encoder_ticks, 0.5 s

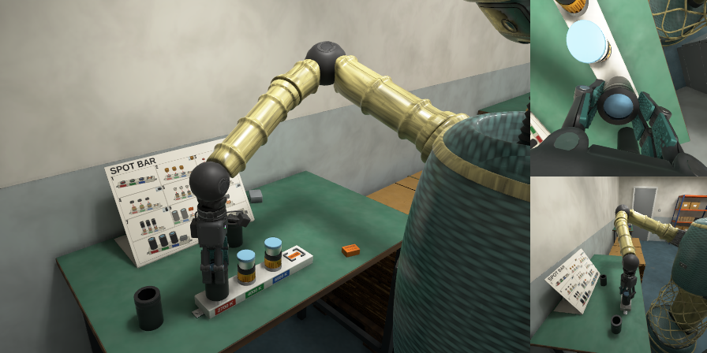R joints 113 23 62 116 -78 -65 -123, 607 34 910, 0 -1 -100, -46 89 -1, 56. Torso joints 618. Base. Camera 111 634 1496, 47 -78 -41, -86 -51 0
3332,2310,2749,3364,1159,1307,653,56,618,0,0,2048

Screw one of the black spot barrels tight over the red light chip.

3373,2289,2700,3364,1196,1357,1307,54,619,0,0,2048
